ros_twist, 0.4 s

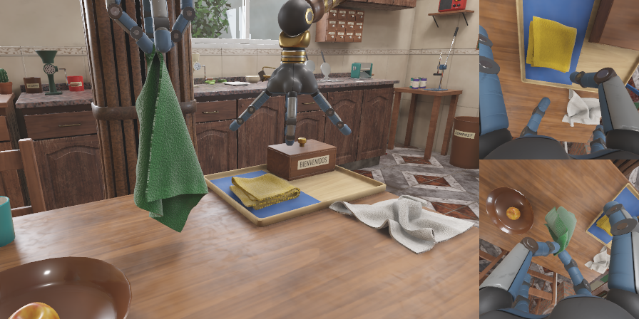R 596 -145 404, 1 1 -100, 20 98 1, 3, tips 0 -12 175, 116 0 177, 1 10 174, -116 0 177. L 496 217 188, 0 -1 -100, -81 58 0, 65, tips 0 43 179, 146 0 158, 0 -42 179, -143 0 160. Base. Camera 1167 -307 389, -83 47 -30, 49 87 0

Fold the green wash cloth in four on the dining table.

right_twist: {linear: {x: 0.000, y: 0.000, z: 0.000}, angular: {x: 0.00, y: 0.00, z: 0.00}}
right_gripper: {position: 0.001}
right_thumb: {thumb_x: 0.000, thumb_y: 0.000, thumb_z: 0.000}
right_index: {index_x: 0.000, index_y: 0.000, index_z: 0.000}
right_middle: {middle_x: 0.000, middle_y: 0.000, middle_z: 0.000}
right_ring: {ring_x: 0.000, ring_y: 0.000, ring_z: 0.000}
left_twist: {linear: {x: 0.000, y: 0.000, z: 0.000}, angular: {x: 0.00, y: 0.00, z: 0.00}}
left_gripper: {position: 0.065}
left_thumb: {thumb_x: 0.000, thumb_y: 0.000, thumb_z: 0.000}
left_index: {index_x: 0.000, index_y: 0.000, index_z: 0.000}
left_middle: {middle_x: 0.000, middle_y: 0.000, middle_z: 0.000}
left_ring: {ring_x: 0.000, ring_y: 0.000, ring_z: 0.000}
cmd_vel: {linear: {x: 0.000, y: 0.000}, angular: {z: 0.000}}
